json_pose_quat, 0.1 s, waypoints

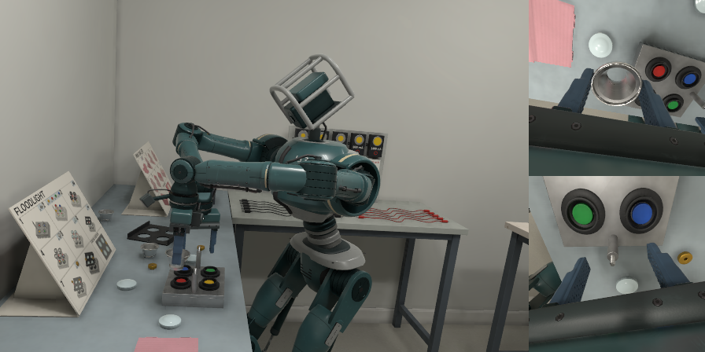R 410 -19 95, -2 -7 -100, 97 -26 0, 74. L 543 156 167, 4 -3 -100, -43 -90 1, 59. Base. Camera 919 1067 574, -54 -82 -20, -84 54 9
{"right": {"position": [0.410, -0.019, 0.095], "rotation": [0.020, 0.794, 0.607, -0.030], "gripper": 0.074}, "left": {"position": [0.543, 0.156, 0.167], "rotation": [0.011, 0.975, -0.219, 0.023], "gripper": 0.059}, "base": [0.000, 0.000, 0.000]}

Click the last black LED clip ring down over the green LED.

{"right": {"position": [0.429, -0.071, 0.103], "rotation": [0.024, 0.811, 0.584, -0.034]}, "left": {"position": [0.523, 0.108, 0.151], "rotation": [0.015, 0.973, -0.229, 0.037], "gripper": 0.049}}
